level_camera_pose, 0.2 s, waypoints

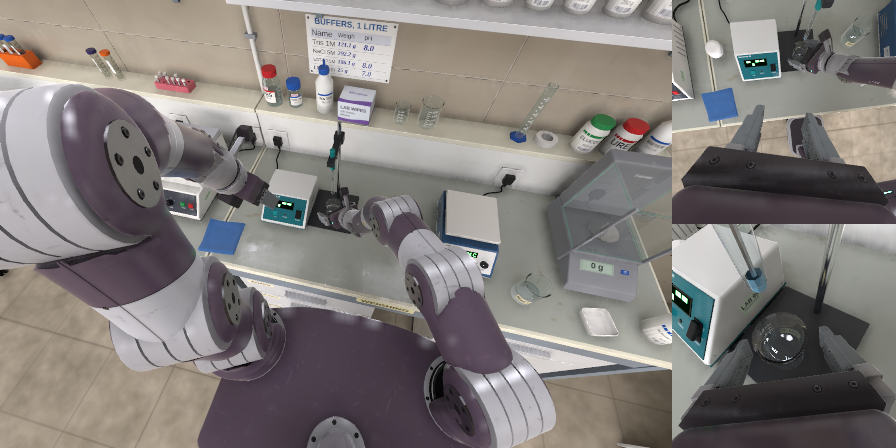R -10 843 585, -39 64 67, 86 -1 50, 94. L -169 504 388, 18 92 36, 87 2 -49, 54. Camera 885, 0 85 53, 100 0 0
R497711396461564567586499550094 L458626347518592536587502451054

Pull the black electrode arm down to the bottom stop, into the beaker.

R503702386461564566586500551094 L478630363518591538592498460052
